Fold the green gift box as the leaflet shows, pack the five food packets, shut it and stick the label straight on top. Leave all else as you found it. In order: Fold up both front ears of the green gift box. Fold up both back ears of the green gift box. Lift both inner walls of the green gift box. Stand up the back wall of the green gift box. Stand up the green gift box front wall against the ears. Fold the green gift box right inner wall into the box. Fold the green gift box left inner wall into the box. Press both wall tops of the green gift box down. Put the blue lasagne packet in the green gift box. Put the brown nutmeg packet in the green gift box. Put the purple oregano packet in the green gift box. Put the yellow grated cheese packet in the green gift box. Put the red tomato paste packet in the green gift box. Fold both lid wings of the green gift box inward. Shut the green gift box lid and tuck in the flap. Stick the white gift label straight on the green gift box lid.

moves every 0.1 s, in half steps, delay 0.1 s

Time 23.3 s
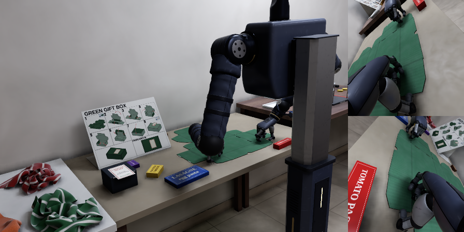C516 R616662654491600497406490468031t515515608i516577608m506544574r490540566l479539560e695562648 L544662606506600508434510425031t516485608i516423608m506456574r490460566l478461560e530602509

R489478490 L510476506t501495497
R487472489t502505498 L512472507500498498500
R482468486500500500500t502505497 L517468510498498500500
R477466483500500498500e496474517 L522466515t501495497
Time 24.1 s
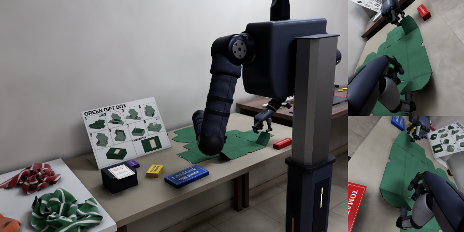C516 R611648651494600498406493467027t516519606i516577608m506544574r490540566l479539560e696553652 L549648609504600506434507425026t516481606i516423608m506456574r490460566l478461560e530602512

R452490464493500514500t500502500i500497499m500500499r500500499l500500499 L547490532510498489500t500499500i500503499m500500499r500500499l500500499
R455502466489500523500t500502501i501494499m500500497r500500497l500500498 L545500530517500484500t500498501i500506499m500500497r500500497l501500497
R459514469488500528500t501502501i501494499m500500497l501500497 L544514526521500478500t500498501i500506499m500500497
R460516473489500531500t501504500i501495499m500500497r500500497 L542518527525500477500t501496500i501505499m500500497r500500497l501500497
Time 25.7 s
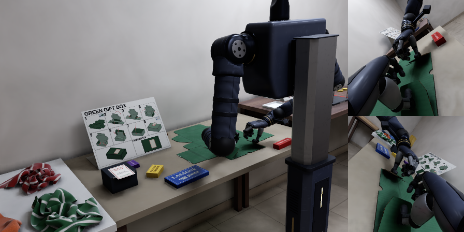C516 R591652637454588484417452471020t516522607i517570607m506544574r490541563l478540557e694580633 L569652622532587536442549434020t517478607i517430607m506456574r490459563l478460557e541605514

R518438516509500471500t500496499i500505500r500500502 L477438489476500520500t499504499i499495500r500500502
R523446519509500471500t500500499 L474446488478500520500t499500499
R515466513506502482500i500502500r500499501l501499501 L482468492486498512500t500498499r500501501l501501501
Rt500501500 L493490498495498503500
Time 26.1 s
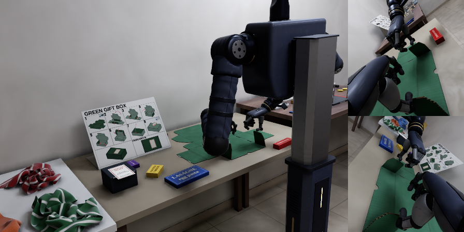C516 R596639641473596492409472469027t516517606i517575607m506544574r490541565l478540559e697561646 L564639619519596522437529428027t516483606i516425607m506456574r490459565l478460559e535604514

Rt500501500 L500500498498500500500t500499500
hold
hold
R503490530501500496500t500499500i500501500 L471490509497500503500t500502500i500498500
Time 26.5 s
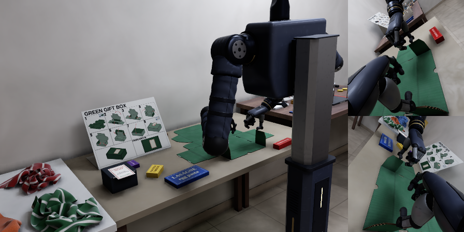C516 R596639641474596492409473469027t516518606i517576607m506544574r490540566l479539560e697559647 L564639619518596520437527427026t516482606i516425607m506456574r490460566l479461560e535604515

R507480562502500491500 L440480517493500506500
R503480588503500487500 L418480528490500509500t500501500
R497484597505500486500t500499500 L408486537490500509500e450492556
R488492604503500489500 L407492550491500506500e454490565
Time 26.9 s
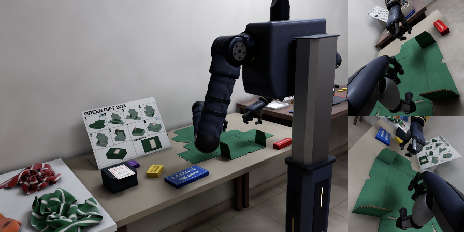C516 R597636655481598494407480469028t516517606i517577607m506544574r490540566l479539560e696557650 L550636623513598515436520426028t516483607i516423607m506456574r490460566l479461560e527603520

R481502606502500491500 L409502557493500506500e458488570
R473510608502500493500 L411510563495500505500
R469514607503500495500e429520530 L413514567497500503500
R470518602503500495500e421518530 L415518566497500503500
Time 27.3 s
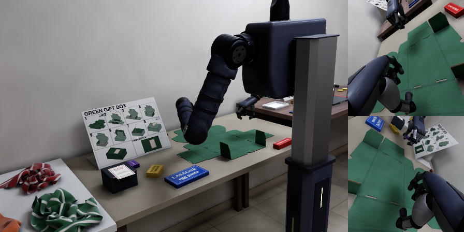C516 R593637679487599495406486468028t516517607i517577607m506544574r490540566l479539560e686559656 L530637636509599510435514425028t516483607i516423607m506456574r490460566l479461560e518601535

R473524597503500495500e415520523 L420524561497500505500
R479536583503500497500e417524514 L431534548
R489546564503500497500 L447546534499500502500
R501554537 L466554514
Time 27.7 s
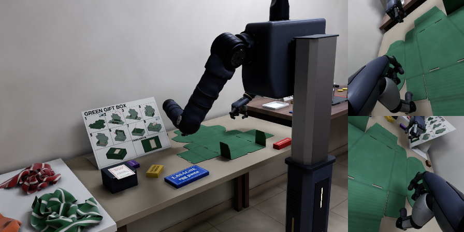C516 R588645700490599496406489468029t516517607i517577607m506544574r490540566l479539560e663566661 L513645649508599508434511425028t516483607i516423607m506456574r490460566l479461560e512595554

R508556515 L484554500
R509538502 L495534495
L499510496
R502500501
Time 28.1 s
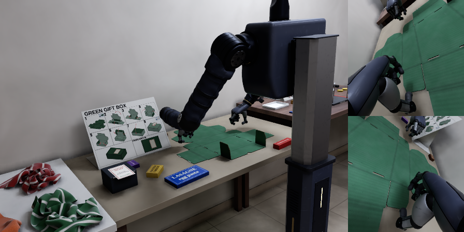C516 R589652702490599497406489468029t516517607i517577607m506544574r490540566l479539560e657570660 L510652649508599508434511425028t516483607i516423607m506456574r490460566l479461560e513594556

hold
R500504500 L500504502
R500518502 L505520503
R500536502 L507534504
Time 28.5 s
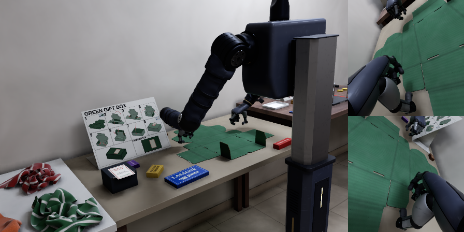C516 R589653702490599497406490468029t516517607i517577607m506544574r490540566l479539560e657570660 L510653649507599508435511425028t516483607i516423607m506456574r490460566l479461560e513595556

R498540499 L507540504
R498536499 L505536503
R496530499 L504530501
R495526497 L504524501
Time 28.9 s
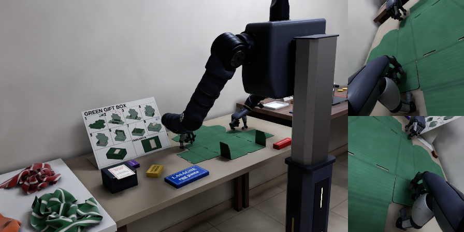C516 R589661702490599497406489468029t516517607i517577607m506544574r490540566l479539560e649574658 L512661650507599508435511425028t516483607i516423607m506456574r490460566l479461560e515595559

R498514499 L502514501
L502510500
hold
hold
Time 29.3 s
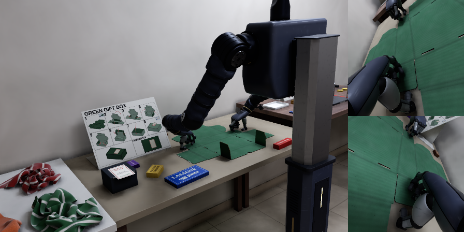C516 R588663702490599497406490468028t516517606i517577607m506544574r490540566l479539560e644575657 L512663650507599508435510425028t516483606i516423607m506456574r490460566l479461560e516594561

R487506491 L510506508
R475502481 L519504512t501501500
R480502484 L517504510
R490502492t501500500 L510502506t501500500
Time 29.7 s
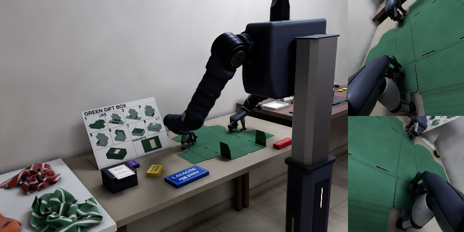C516 R586663700491600498406491468030t515516607i517577607m506544574r490540566l479539560e646575657 L514663651506600508435510425029t516484607i516423607m506456574r490460566l479461560e517595561

R490500492t501501500 L507500504
R490496494 L507496502
R492492494t502503499 L507492502
R495490495 L505490503t501497499
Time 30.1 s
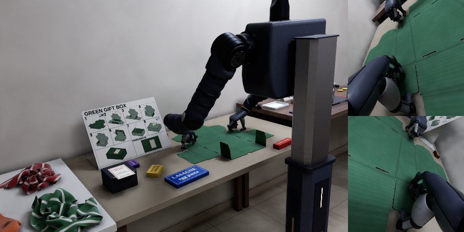C516 R586662700491600497406490468031t515514608i517577607m506544574r490540566l479539560e647575657 L514662651507599507434510425031t516486608i516423607m506456574r490460566l479461560e517595561

R500492498t502504498 L500492500
R502498501t501504498 L495500495t501496498
R502508501 L495508495
R500514502 L497512497t501498499
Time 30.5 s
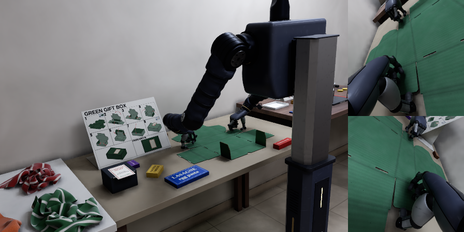C516 R586662700490599497406490468028t517517607i517577607m506544574r490540566l479539560e648575657 L513662651507599508434511425028t516483607i516423607m506456574r490460566l479461560e516595560

R500510500 L500510500
R498502499 L503504503
R492502494 L510504506
R488502493 L512502507
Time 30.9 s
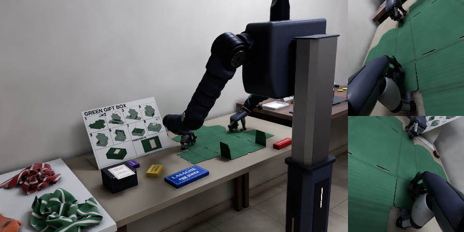C516 R586663700490599497406490468028t516518606i517577607m506544574r490540566l479539560e646575656 L513663651507599508435510425028t517482606i516423607m506456574r490460566l479461560e517595561

R488500493 L512502507t500499499
R488500493 L512502507t500498499
R488496493 L512498505
R490492492 L510494506t500497499
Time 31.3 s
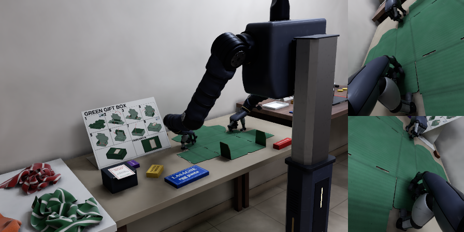C516 R586663700491600498406491468030t516516607i517577607m506544574r490540566l479539560e647575657 L514663651506600507434510425030t516484607i516423607m506456574r490460566l479461560e517595561

R490488494t501503498e510490506 L510488506
R490482492e515488509 L510480506
R486476493t501504497 L512476505t501496498
R484472492 L514472507500498500500t501496497
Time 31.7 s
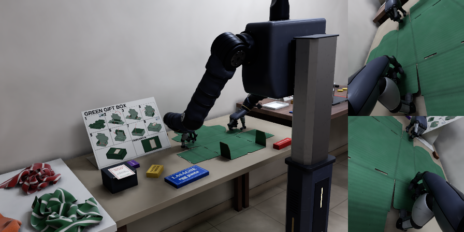C516 R586660700491600497406490468030t516515608i517577607m506544574r490540566l479539560e650573658 L514660652507599508434510425030t515485608i516423607m506456574r490460566l479461560e517595560

R481468488500500500500 L517468510498498500500
R475466483500500498500 L522466515498500500500t502495497
R470466479499500496500 L530466520498500500500
R465468476 L534468522496500501500t501496498
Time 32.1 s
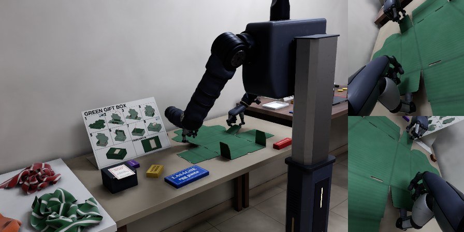C516 R584652698492600498406492468029t516517606i517577607m506544574r490540566l479539560e655570660 L516652653505600507435508425028t516483606i516423607m506456574r490460566l479461560e516594559

R458474471t501503498 L542474527498500499500
R455482470497500505500t501501499 L546482530503500495500t500499499i500503500
R453490466493500514500t500502500i500497500 L549492531512500489500t500499500
R455502468491500523500t500503500i500495499m500500497r500501498l500500498 L546502530517500484500t500497500i500505499m500500497r500499498l500500498
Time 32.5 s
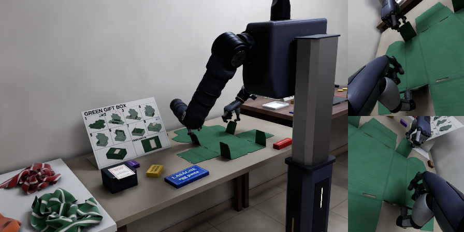C516 R576645693491600498406490468025t516520605i517577607m506544574r490540566l479539560e657567661 L524645658506599508435510425024t516479605i516424607m506456574r490460566l479461560e517594562

R457514469488500528500t500503500i500495499r500500497e491534480 L542516527520500481500t500496501i500505499r500500497l500500497e522514497
R462520472489500531500t501505500i501495499m500500497r500500497l500500497e486540475 L539522525523498478500t501496500i501505499m500500497r500500497e526512498
R467520475489500531500t501505499i501495499m500500497r500500497 L536522522525500477500t501495499i501504499m500500497r500500497l500499498
R473528474489500530500t500503500i500498500l500501498 L532528515526500479500t501497500i500502500l500499498
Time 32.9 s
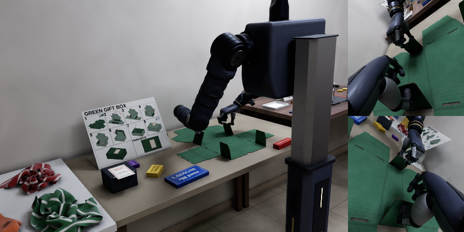C516 R566647687470595490410469469018t516524605i517570606m506544571r490540563l479539557e655574657 L534648665521595523438531428017t516476605i517430606m506456571r490460563l479461557e522597562

R479534481491500529500i500499501m500500499r499501499l500501499 L526534512524500482500r500499499l500499499
R485538487492500527500t501501501i500499501 L519538510522500482500t501498501i500501501
R488536493493500520500t501503500i500497500 L510534508517500486500t500497500i500503500
R492528494495500514500t501504500i501496499 L507528502512500491500t500496499i500504499
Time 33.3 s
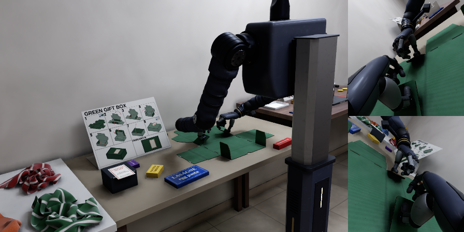C516 R561654683451586483419449472014t517527605i517568607m506544569r490541561l478540555e645582650 L539655668534586539444552435012t517472605i517432607m506456569r490459561l478460555e529597566

R497514497498500507500t501505499i501495499m500500499r500500499 Lt500496499i500505499m500500499r499500499l501500499
R500502498l501500499 L500502500t499506502i499496502m500500505r500500502l500500502
R500486502502500493500t500501500i500499500m500500501r500500501l501500500 L500486500495500503500t500509502r500500502
R503466505505500486500t499496501i499504501m500500504r500500502l500500502 L496466501488500509500t500510502i499495501
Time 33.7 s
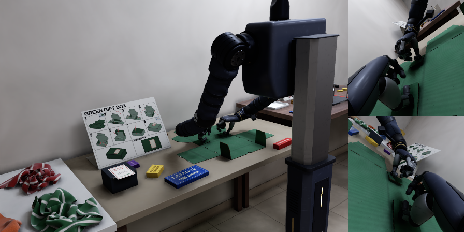C516 R560656682448583482421445473006t518532604i518562606m506544568r490541561l479540555e636583648 L540656668536583541445555437011t517471606i517433607m506457572r490459562l478460556e530596569

R508448508507500480500t499490503i498510502m500500506r500500505l500500503 L491448496483500514500t500510501i500496500r500500502l500500502
R513438509510500473500t500494502i499504502m500500502e576454541 L485438491480500519500t500508500i500496500m500500501
R518438514511500470500t499490502i499508501m500500502r500500502l500500502 L478438487476500520500t499504500i499495500r500500502e454492478
R523444517509502471500t499493500r500500501 L474444488476498518500t499500500l501501501e439480488
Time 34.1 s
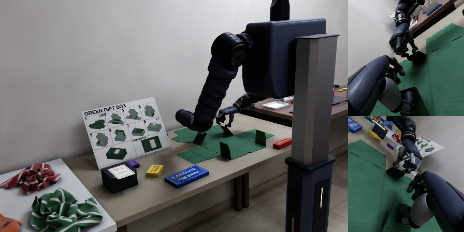C516 R563645684464592488413462470017t517524607i517570608m506544573r490541565l478540558e653578654 L537645666525592529439539431026t517483607i517427608m506456574r490459565l478460559e526598563

R515466513506502482500t499495499 L482466492484498512500t499498500r500501501e453482495
R505488505l501499501 L493488496
hold
L500500500
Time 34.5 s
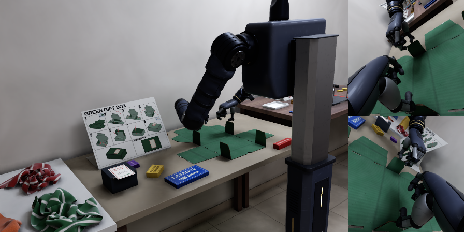C516 R566639686474596492409473469026t516518606i516575608m506544574r490541566l479539559e659570659 L534639664518596521437527427026t516482607i516425608m506456574r490460566l479461559e517595561

hold
hold
hold
R498500499
hold
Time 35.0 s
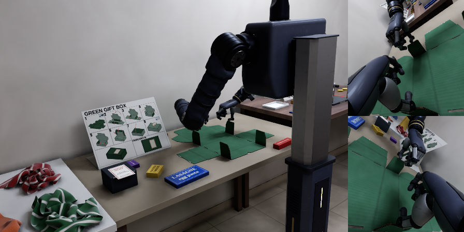C516 R566639686474596491409472469026t516518606i516575608m506544574r490540566l479539560e659570659 L534639664518596521437527427026t516482607i516425608m506456574r490460566l479461559e517595561

hold
hold
R531486509502498491500t500499500i500502499 L481486474495502505500t500501500i500498500
R566474517504498484500 L462474446488502509500
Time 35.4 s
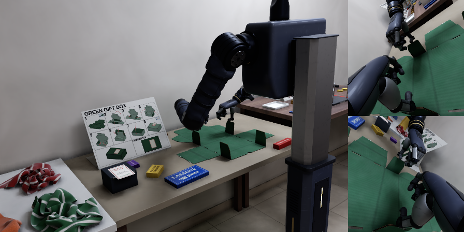C516 R566639686475596491409473469027t516518606i516575608m506544574r490540566l479539560e659570659 L533639664518596520437527427026t516482607i516425608m506456574r490460566l479461559e517595561

R592476514505500486500i500501500 L453478419488500509500t500501500
R609488506503500489500 L453490402490500509500
R618500502504500491500e583468488 L453502392491500506500
R621512499502500491500e578470481 L456510387493500504500
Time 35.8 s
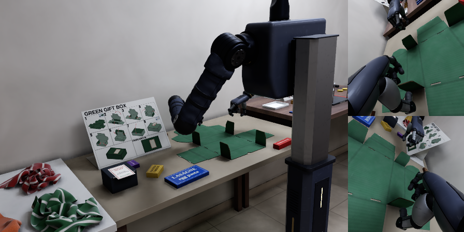C516 R588635689484599495407484468028t516517606i516577608m506544574r490540566l479539560e673563660 L522635645510599512435516425028t516483607i516423608m506456574r490460566l479461559e509594548

R619520497501500494500e572478474 L458518387495500503500
R615522498501500496500 L459524393497502503500
R601534500501500496500 L464534406497502503500
R583546502501500496500 L469546423497500503500
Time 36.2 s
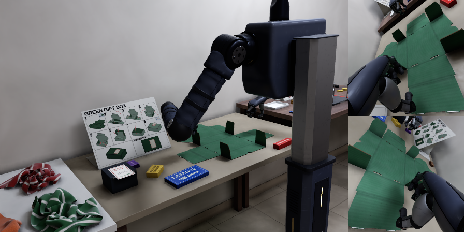C516 R614640689489599497406488468028t516517606i516577608m506544574r490540566l479539560e689558654 L513640621508599509435512425028t516483607i516423608m506456574r490460566l479461559e504592525

R553558506 L476560454
R525562508 L483562480
R505542505 L493540496
R500514502 L498514499
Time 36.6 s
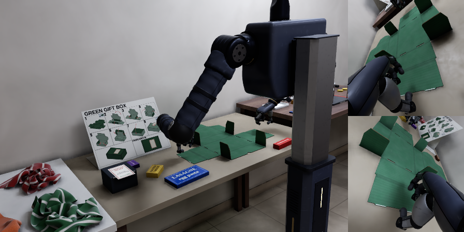C516 R624652690490599497406489468028t516517606i516577608m506544574r490540566l479539560e690562651 L508652612507599508435511425028t516483607i516423608m506456574r490460566l479461559e505591517

hold
hold
hold
R498520499 L501520504
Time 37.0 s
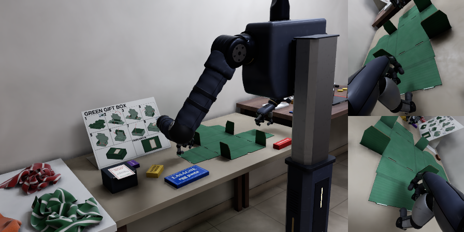C516 R624652690490599497406490468028t516517606i516577608m506544574r490540566l479539560e690563651 L508652612507599508435511425028t516483607i516423608m506456574r490460566l479461559e505592517

R497538497 L501538506
R497542497 L503540505
R498534499e478516503 L504536501
R497530497 L504532501
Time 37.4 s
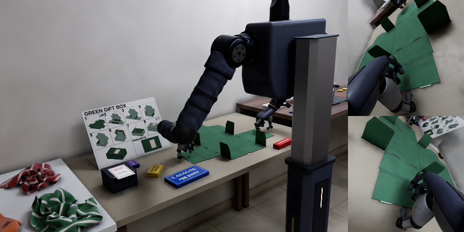C516 R623660689490599497406490468028t516517606i516577608m506544574r490540566l479539560e686567651 L509659613507599508435510425028t516483607i516423608m506456574r490460566l479461559e507594519

R495526497 L504526501
R498516499 L502514501
hold
Lt500501500
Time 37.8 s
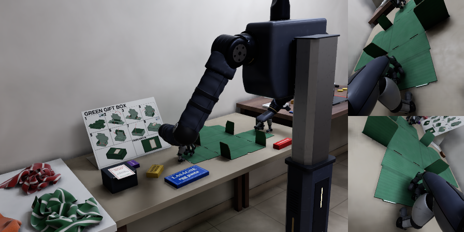C516 R623663689490599497406490468028t516518606i516577608m506544574r490540566l479539560e683569651 L509663613506599508435510425028t515482607i516423608m506456574r490460566l479461559e508595521

Rt500499501
R498508499t500498501 L502508501500502498500t501501500
R487504491 L513506509
R478502485 L522502515500500498500
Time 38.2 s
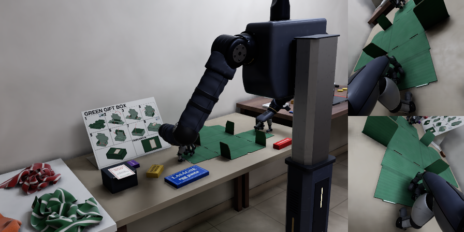C516 R623663689491600498406491468029t516517607i516577608m506544574r490540566l479539560e683569651 L510663613506600508434510425028t515483606i516423608m506456574r490460566l479461559e508595521

R481502488 L522502513
R490502492 Lt501501500
R492498494 L509498504
R492494494t501502499 L509492504
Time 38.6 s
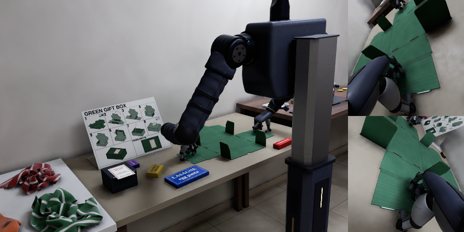C516 R620663687491600498406491468031t515514608i516577608m506544574r490540566l479539560e684569651 L512663615506600507434510425030t515485607i516423608m506456574r490460566l479461559e509595522

R492486494t501503499 L507486504t502498499
R490478492t501504498 L507480504
R490474492 L511474503t501496499
R487474491t502505497 L514474505t501496498
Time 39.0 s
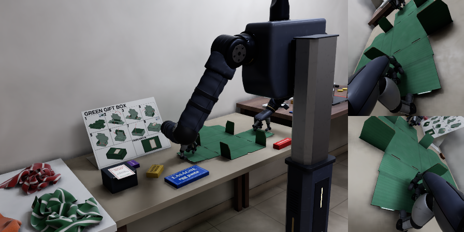C516 R620659687491600497406490468031t515514608i516577608m506544574r490540566l479539560e685567651 L512660615506600507434510425031t516486608i516423608m506456574r490460566l479461559e508595522

R483474488t502505497 L515474509t501495498
R480474486t502505497 L517474510t502495497
R478476485t502505497 L519474512t502494497
R477478483 L522476513t501494497
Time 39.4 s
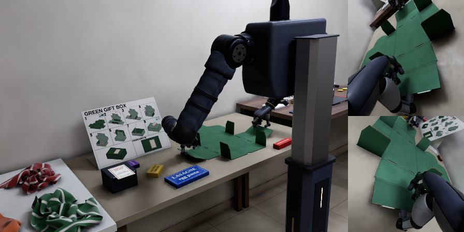C516 R619653686491600498406491468030t516516607i516577608m506544574r490540566l479539560e688564651 L514654616506600507434510425030t516485607i516423608m506456574r490460566l479461559e507594521

R475482483 L524480515
R477488483t501504498 L522486515
R482498486t501503498 L517496512
L512504507
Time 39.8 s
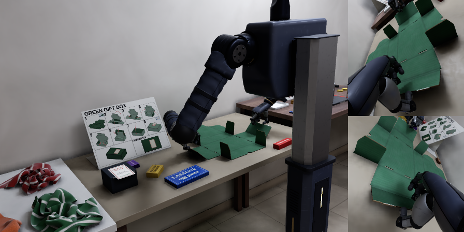C516 R616649684491600498406491468026t516519606i516577608m506544574r490540566l479539560e690561652 L516649618506600508434510425027t517482606i516423608m506456574r490460566l479461559e506593521

R490508494t501501499
Rt501500500
Rt500499500 Lt500499499
R495512495t500499500 L505512503
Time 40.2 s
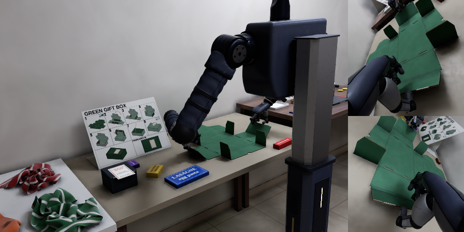C516 R616648684491600498406491468026t517519606i516577608m506544574r490540566l479539560e690561652 L517649618506600508434510425027t517481606i516423608m506456574r490460566l479461559e506593521

R502522501t500499500 L497522497t499500500
R510532506 L490532492
R512540507e484518500 L487540491
R512542507 L488542493
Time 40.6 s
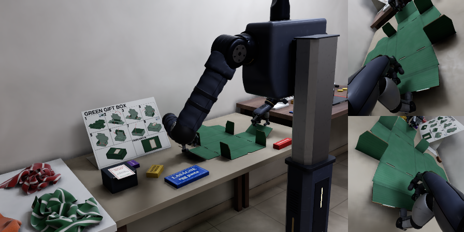C516 R618653686491600497406490468029t516517607i516577608m506544574r490540566l479539560e689563652 L514653616506600507434510425028t516483606i516423608m506456574r490460566l479461559e506593521

R512538507t501501499 L488538493t500499499
R512532507 L487530491
R510528506 L490526492
R505522503t500499500 L495522495t500501500
